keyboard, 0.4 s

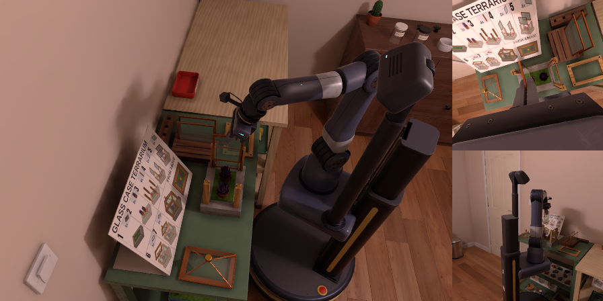R 44 812 720, -41 91 5, 12 0 99, 3. Base. Camera 1143, 4 77 64, 100 -5 0

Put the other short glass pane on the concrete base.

> a9 f26 s54 x3
